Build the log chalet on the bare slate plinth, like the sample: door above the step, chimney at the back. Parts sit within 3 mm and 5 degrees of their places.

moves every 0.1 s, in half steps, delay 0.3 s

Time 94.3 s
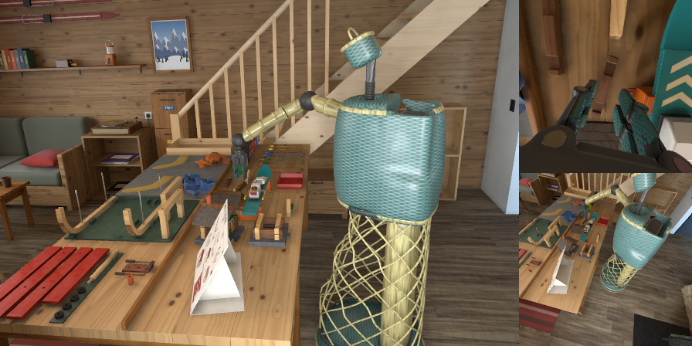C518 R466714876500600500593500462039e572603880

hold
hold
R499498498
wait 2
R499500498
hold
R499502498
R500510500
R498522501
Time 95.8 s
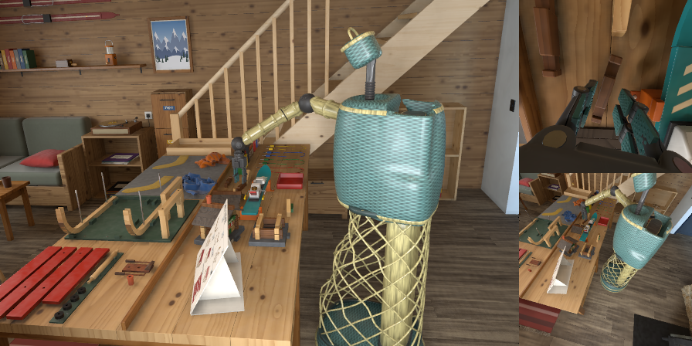C518 R465721876500600500592500462038e571606879

R500512500
R502506499
hold
hold
R500498500500500500475
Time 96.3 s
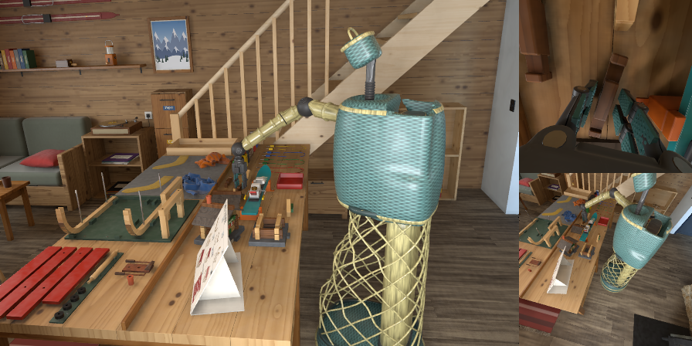C518 R465728876500600500593500462038e569611878

hold
hold
R499500498
hold
hold
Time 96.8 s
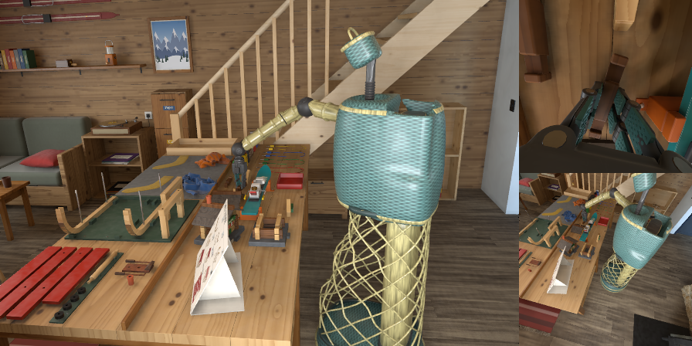C518 R465728876500600500593500462021e569611878

R500500500500500500490
hold
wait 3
R499482498
R500462494
R499442475
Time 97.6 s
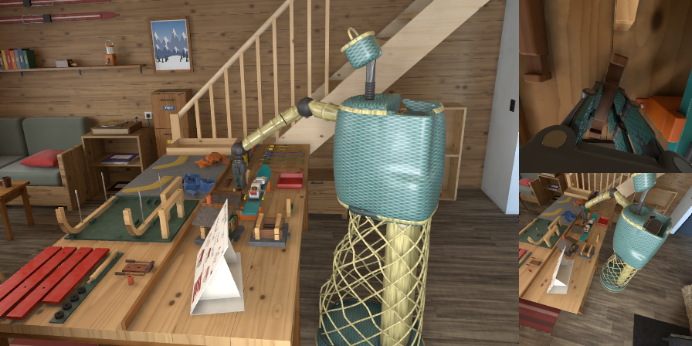C518 R465728876500600500593500462021e569611878

R498428453
R497418430
R498414415
R502416407
R507420403
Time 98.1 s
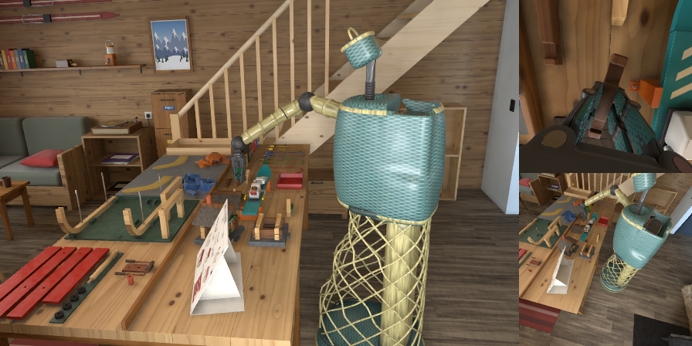C518 R465715869499600500593501462021e570603879

R512426398499498498500
R515432395499492498500
R522440390499474498500
R527450387499458498500
R533460385497446499500
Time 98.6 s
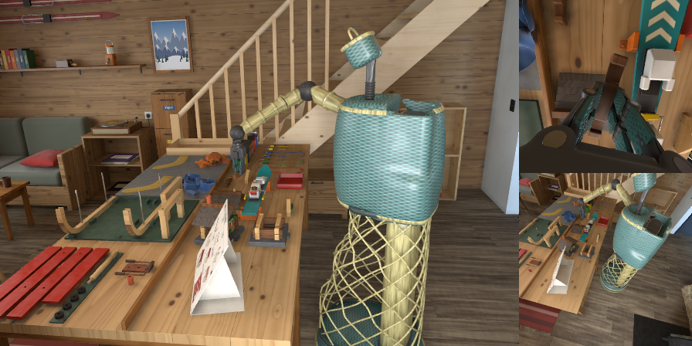C518 R467693842500600501593501464021e570587876

R536470382497438499500
R541480382499432498500
R543490382499430498500
R545500383499430498500
R547506383499426498500
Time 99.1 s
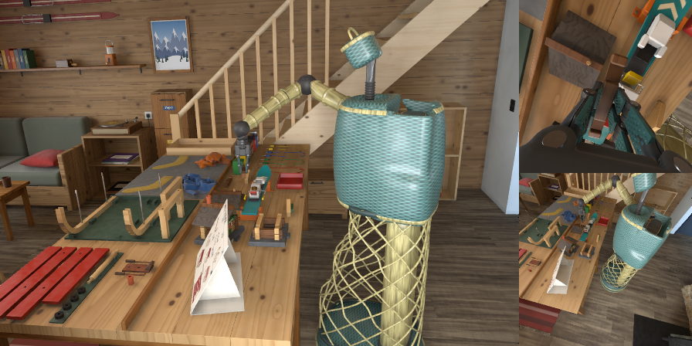C518 R476682811500600501600500510021e568578871

R548514384497426499500
R548520384497428499500
R548524386499432498500
R548526386500434500500
R548530386500438500500
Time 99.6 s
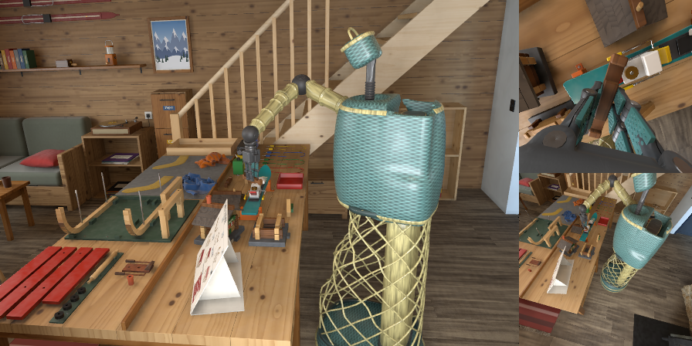C518 R488683779500600501570500571021e559576863

R547534389497448499500e440530441
R544536392497464499500e440530437
R541536397498478501500e442522430
R536534409500490500500e448524435
R530532428e457526444
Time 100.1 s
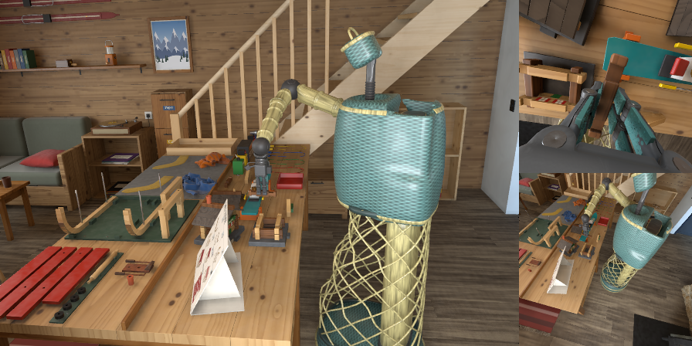C518 R502692745500600501519500598021e540582845

R517534459e473524467
R506534486498500501500e487520485
R501526497
R500514500
R500504500
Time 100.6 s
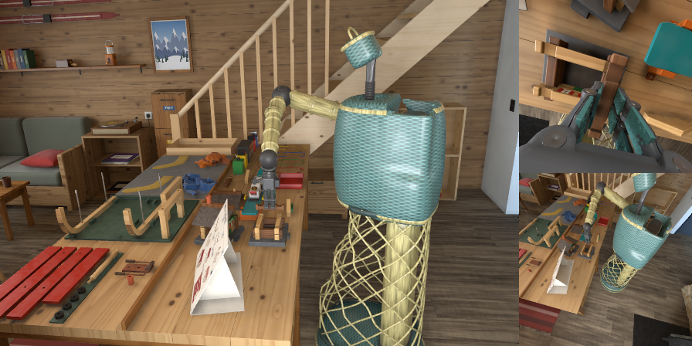C518 R509702730500600501514499599021e530588832

R500502500
hold
hold
hold
hold
hold
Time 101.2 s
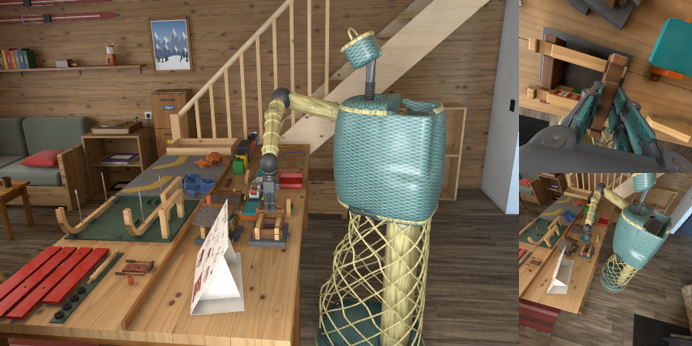C518 R509704730500600500514500599021e530589832

R501500502
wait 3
R500504500
R500510500
R500514500
R498514501
R498514501
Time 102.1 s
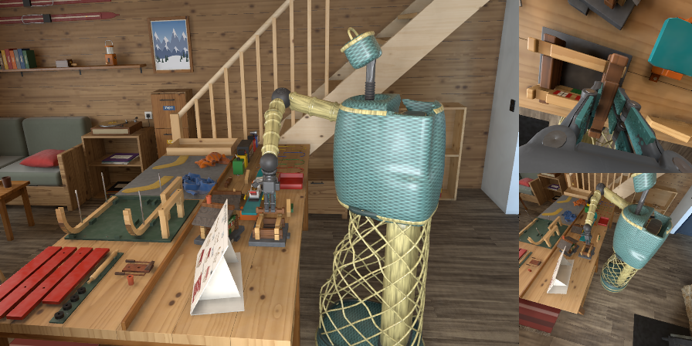C518 R509705730500600500514500599021e530590832

R500516500
R500514500
R500510500
R500508500
R500508500
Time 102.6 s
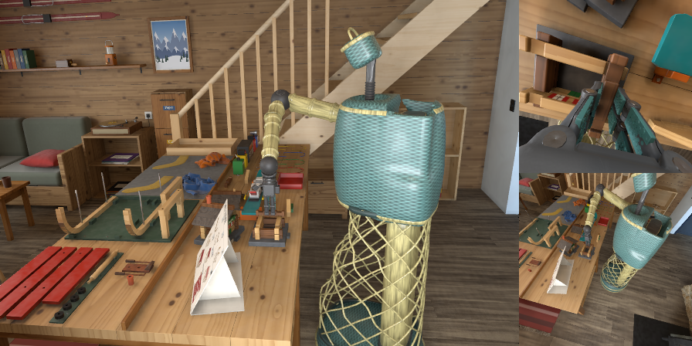C518 R508709730500600500514500599021e529593831

hold
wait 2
R501498497
hold
R499498496
R499500498
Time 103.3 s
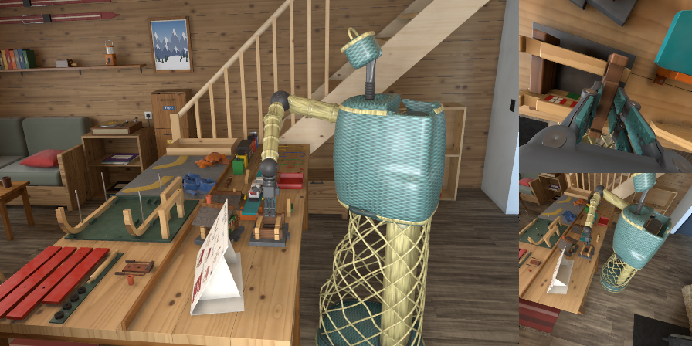C518 R508711730500600500514500599021e528593831

R500502500
hold
hold
R499500498500500500531
hold
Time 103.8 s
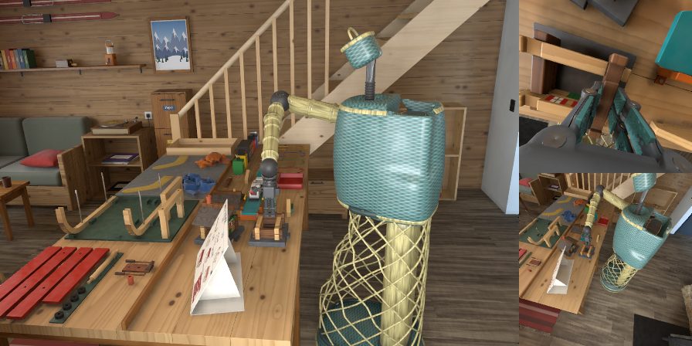C518 R508711730500600500514500599021e528593830

hold
R502500499
hold
hold
hold
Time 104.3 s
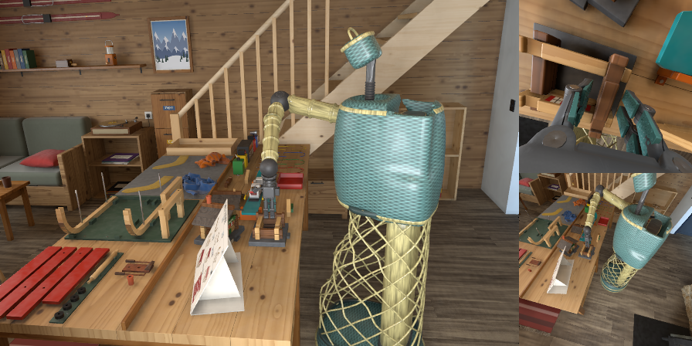C518 R508711729500600500514500599052e528593830

hold
R500484500
R499464503
R495444516500502500500
R487434533500506500486
R477438560499514498500
R469454583499518498500
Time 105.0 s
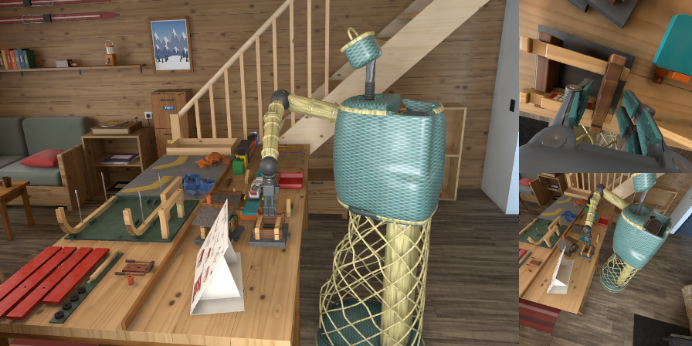C518 R508705730500600500514500599052e531589833

R465468595500520500500
R463476597502522499500
R463482597502524499500
R463486597500526500500e550504558
R464488599500526500500
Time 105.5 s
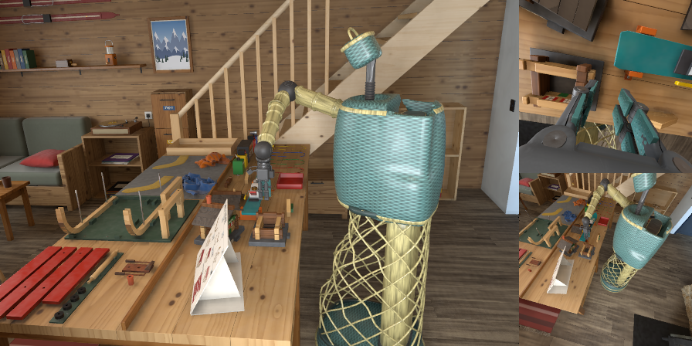C518 R501692750500600500529500596038e544581849

R462492600500526500500
R463494597503528501500
R462494598503530501500
R462496600502530499500
R464498599500528500500
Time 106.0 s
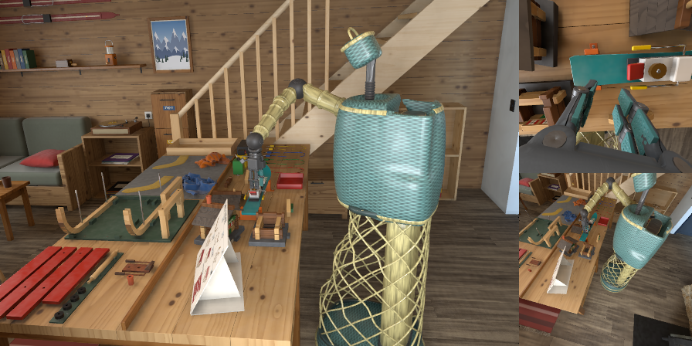C518 R491689777500600499552501586038e558581864

R462500600501530502500
R463500597503530501500
R463502597502530499500
R462504598500530500500
R463504597501530502500
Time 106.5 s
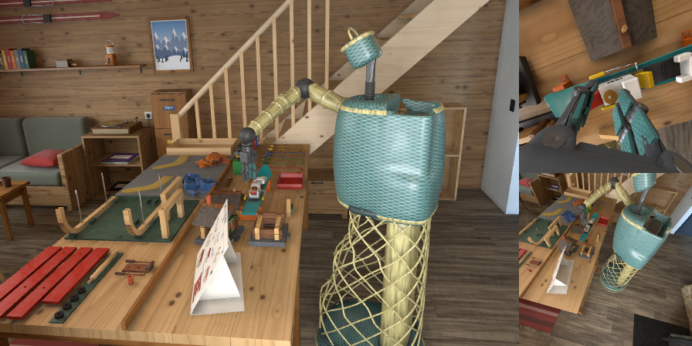C518 R482688802500600499572500570038e566583871

R464506599503530501500
R463506597503530501500
R463508597503530501500
R463510595500530500500
R463512597500530500500
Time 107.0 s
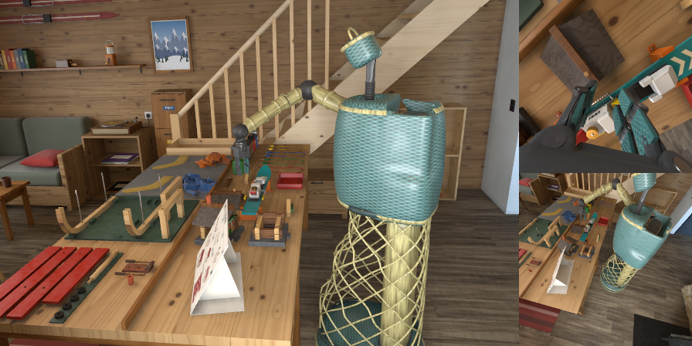C518 R470690833500600500590500543038e572587876

R463514595503528501500
R463514595503526501500
R465516595503524501500
R465520595501526502500
R462522594501524502500
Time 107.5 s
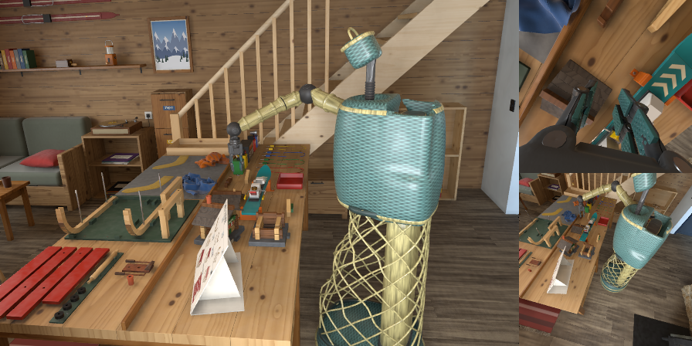C518 R460693860500600500599500517038e570594877

R462526592503522501500
R463532589503522501500
R466538584503520501500
R472546572503514501500
R477550553503510501500
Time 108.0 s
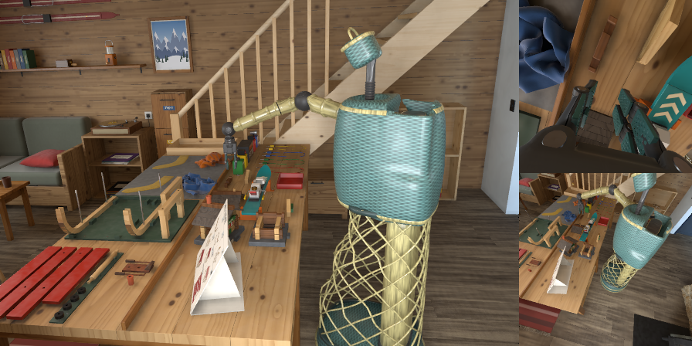C518 R450699887500600499600500493038e562606873

R486548529
R494538508
R497524499
R499512496
R499506498
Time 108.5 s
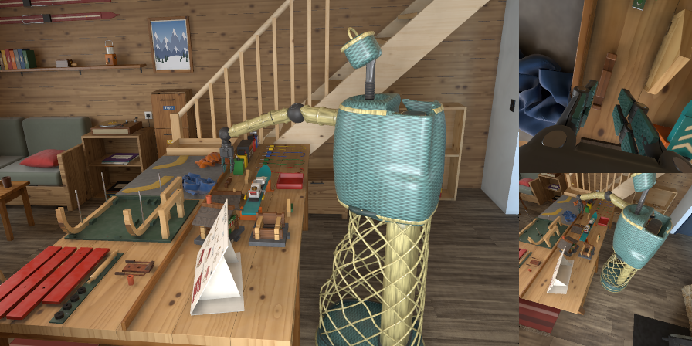C518 R445712903500600500598500483038e553620866

hold
hold
hold
hold
hold
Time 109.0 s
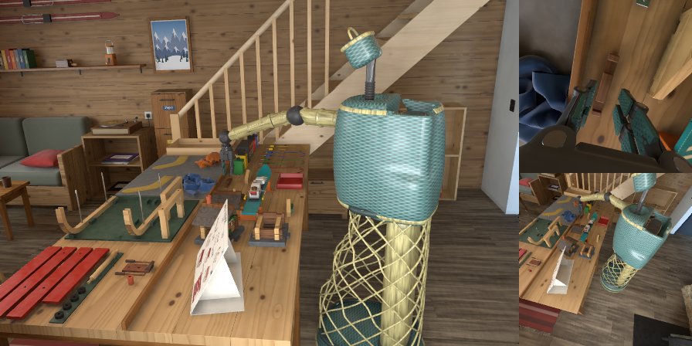C518 R445714902500600500599500483038e553621866

R499498498
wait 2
R499500498
hold
R499502498
R498510501
R499522503
R497538505
R497546505
R499544503
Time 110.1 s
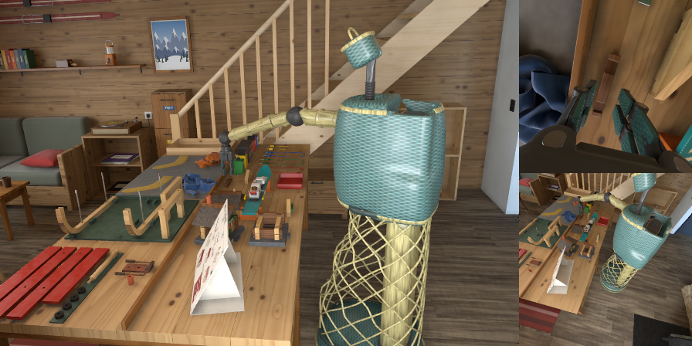C518 R444717903500600500599500483038e552623865

R497536499500498500500
R499524498
R501514497500500500500
R500504500
hold
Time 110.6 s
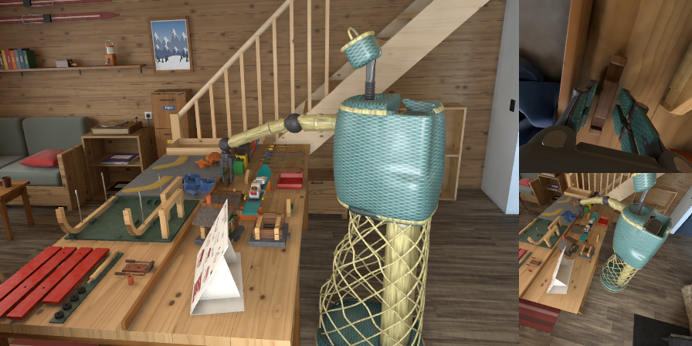C518 R444728903500600500599500484038e549632861

hold
R499500498500500500475
hold
hold
hold
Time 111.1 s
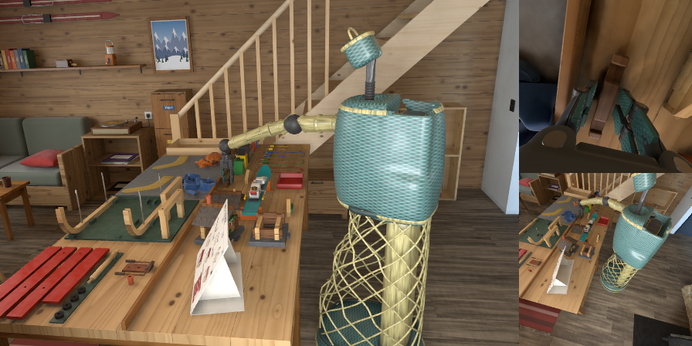C518 R444729904500600500599500484032e548632860

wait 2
R502482499
R501460497
R503430491500496500500
R506412479500492500500
R513406454500486500500
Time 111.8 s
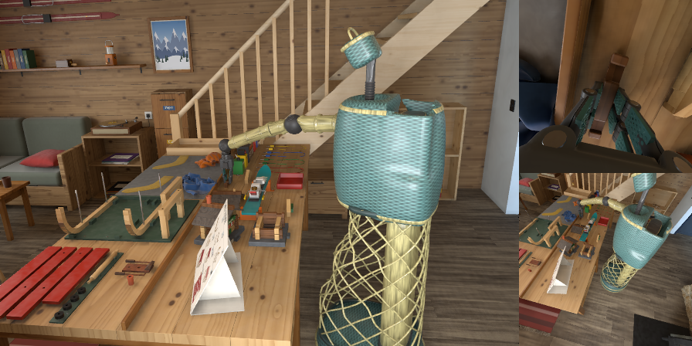C518 R444726903500600500599500484021e550629862

R522410428499482498500
R528420408499480498500
R532434396497476499500
R534448387497474499500e535436518
R535458384497474499500e526442511
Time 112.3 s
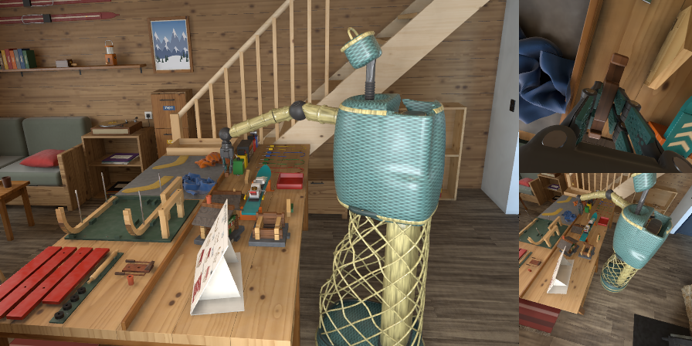C518 R446706894500600501600500493021e558612870

R536466382499474498500
R536472380499474498500
R536478380497472499500
R535482378497470499500
R535484378497470499500
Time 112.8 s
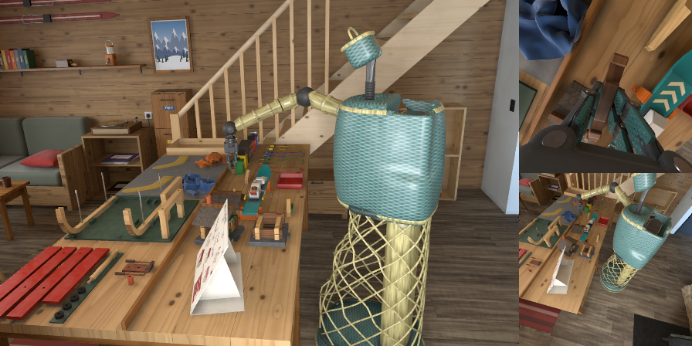C518 R457691860499600501598500519021e568592875

R536486374499470498500
R537490377499470498500
R536492375497470499500
R535496378497470499500
R535500378499468498500
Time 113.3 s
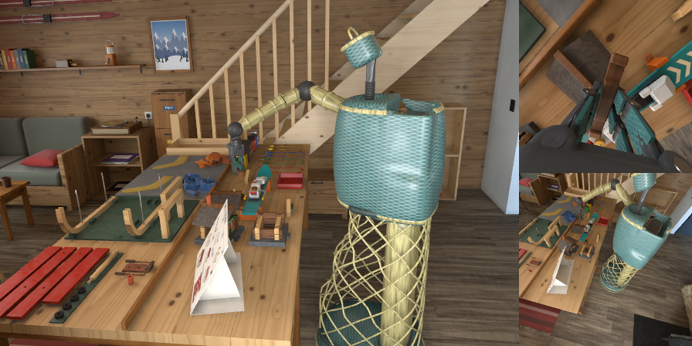C518 R466687830499600501590500543021e568586873

R535500376499468498500
R536500375499470498500
R537500377498470501500
R536502380498470501500
R537506377499470498500
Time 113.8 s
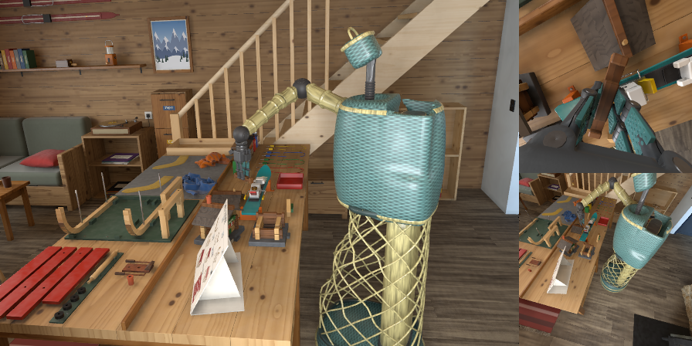C518 R476686793500600501571500570021e557581863

R537508377499472498500
R535508378498474501500
R537508377498472501500
R537512377500474500500
R538514379499476498500
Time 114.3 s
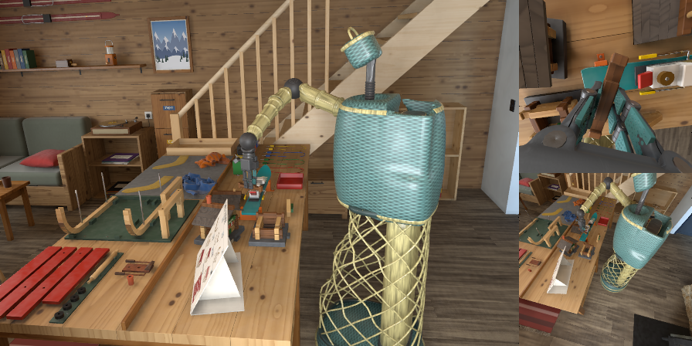C518 R485687763500600501552499586021e546580851

R538516379497476499500
R536518380498476501500
R534522382498478501500
R532524389498482501500
R530528407500488500500
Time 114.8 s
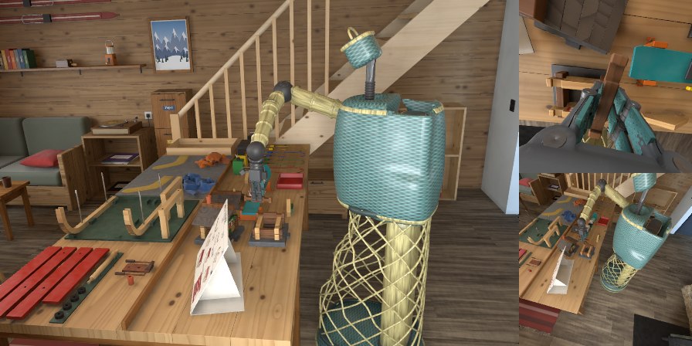C518 R495691729500600500529499596021e531581830

R523532428500492500500
R513536460
R505536488
R502526499
R500514500
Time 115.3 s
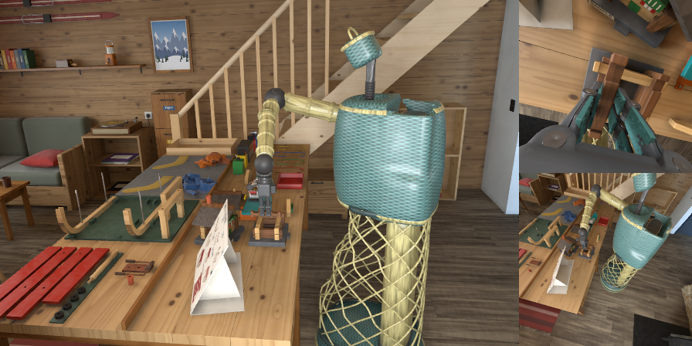C518 R504699700500600501514499599021e519588804

hold
R500502500
hold
hold
hold
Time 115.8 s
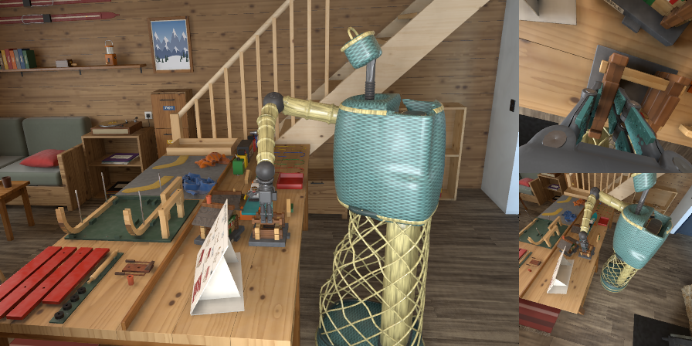C518 R504704700500600500514500599021e518591804

hold
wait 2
R503500501
hold
R501500502
hold
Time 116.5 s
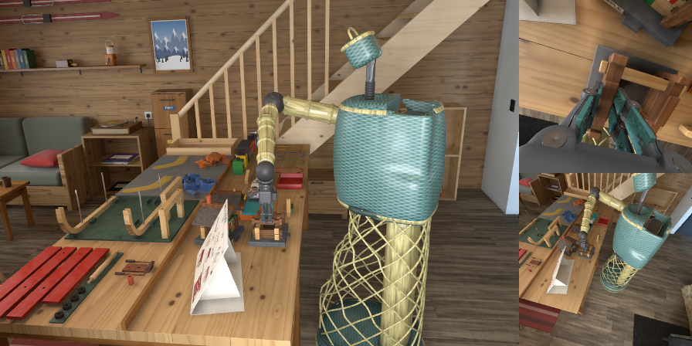C518 R504705700500600500514500599021e518591804

hold
R500504500
R500508500
R500512500
R500516500
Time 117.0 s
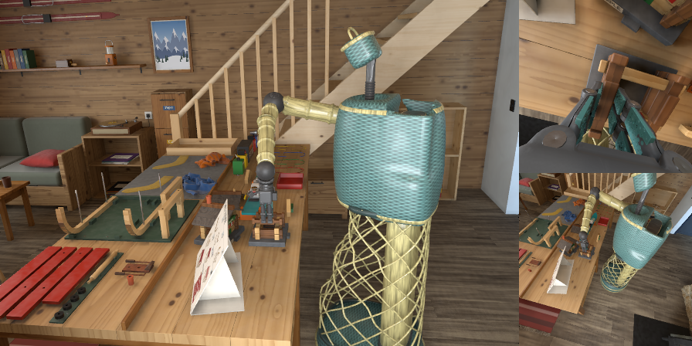C518 R504705700500600500514500599021e518591804

R500516500
R500514500
R500512500
R500512500
R500508500
